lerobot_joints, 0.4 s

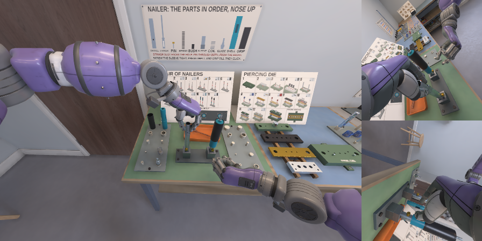R joints 85 70 -99 127 -108 -8 86, 434 -89 886, 86 37 -34, -40 92 0, 12, tips 15 28 124, 15 66 125, 6 43 74, -10 40 66. L joints 131 42 -106 105 108 -46 -20, 493 43 977, 1 3 -100, -25 97 2, 11, tips 16 -32 124, 24 -58 125, 6 -59 126, -10 -43 55. Torso joints 408. Base. Head 10 42. Camera 177 15 1295, 73 13 -67, 17 -99 0
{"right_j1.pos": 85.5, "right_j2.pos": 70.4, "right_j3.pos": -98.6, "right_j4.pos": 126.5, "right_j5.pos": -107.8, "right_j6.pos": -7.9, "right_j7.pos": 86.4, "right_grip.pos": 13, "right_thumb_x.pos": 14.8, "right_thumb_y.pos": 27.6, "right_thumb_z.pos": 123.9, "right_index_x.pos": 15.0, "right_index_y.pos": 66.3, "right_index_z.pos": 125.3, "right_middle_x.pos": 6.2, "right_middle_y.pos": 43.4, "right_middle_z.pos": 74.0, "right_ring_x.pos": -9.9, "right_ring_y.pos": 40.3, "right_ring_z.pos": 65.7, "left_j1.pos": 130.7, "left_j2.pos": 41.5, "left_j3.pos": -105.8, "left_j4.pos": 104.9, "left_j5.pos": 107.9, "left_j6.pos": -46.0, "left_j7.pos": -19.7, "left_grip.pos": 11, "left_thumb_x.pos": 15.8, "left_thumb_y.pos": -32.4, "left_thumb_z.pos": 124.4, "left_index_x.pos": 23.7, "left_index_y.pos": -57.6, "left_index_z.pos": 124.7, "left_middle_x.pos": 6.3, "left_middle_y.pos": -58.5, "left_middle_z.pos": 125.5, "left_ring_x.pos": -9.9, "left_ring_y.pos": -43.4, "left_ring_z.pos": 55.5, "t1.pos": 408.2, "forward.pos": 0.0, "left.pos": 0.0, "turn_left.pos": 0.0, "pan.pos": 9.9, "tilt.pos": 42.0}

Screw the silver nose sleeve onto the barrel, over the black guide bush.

{"right_j1.pos": 85.0, "right_j2.pos": 70.6, "right_j3.pos": -97.9, "right_j4.pos": 126.9, "right_j5.pos": -107.0, "right_j6.pos": -7.5, "right_j7.pos": 85.5, "right_grip.pos": 13, "right_thumb_x.pos": 14.9, "right_thumb_y.pos": 27.6, "right_thumb_z.pos": 123.9, "right_index_x.pos": 14.9, "right_index_y.pos": 66.0, "right_index_z.pos": 125.2, "right_middle_x.pos": 6.6, "right_middle_y.pos": 43.5, "right_middle_z.pos": 74.3, "right_ring_x.pos": -9.9, "right_ring_y.pos": 40.3, "right_ring_z.pos": 65.7, "left_j1.pos": 118.9, "left_j2.pos": 32.6, "left_j3.pos": -90.2, "left_j4.pos": 84.5, "left_j5.pos": 123.6, "left_j6.pos": -75.2, "left_j7.pos": -67.7, "left_grip.pos": 0, "left_thumb_x.pos": 14.4, "left_thumb_y.pos": -44.5, "left_thumb_z.pos": 120.9, "left_index_x.pos": 22.5, "left_index_y.pos": -51.9, "left_index_z.pos": 123.0, "left_middle_x.pos": 6.1, "left_middle_y.pos": -51.5, "left_middle_z.pos": 122.5, "left_ring_x.pos": -9.9, "left_ring_y.pos": -43.5, "left_ring_z.pos": 55.5, "t1.pos": 407.0, "forward.pos": -0.1, "left.pos": 0.0, "turn_left.pos": 0.0, "pan.pos": 9.9, "tilt.pos": 42.0}
